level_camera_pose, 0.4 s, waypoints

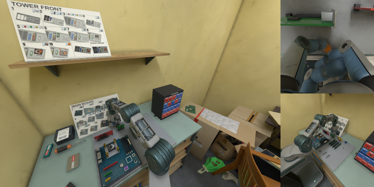R -247 710 645, 0 100 0, -97 0 25, 10, tips 0 -14 158, -17 0 122, 0 15 158, 23 0 93. Base. Camera 740, 0 48 88, 100 0 0
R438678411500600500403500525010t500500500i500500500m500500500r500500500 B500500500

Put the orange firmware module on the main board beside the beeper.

R438676411500600500403500525000t500506497i493500485m500491495r501500505
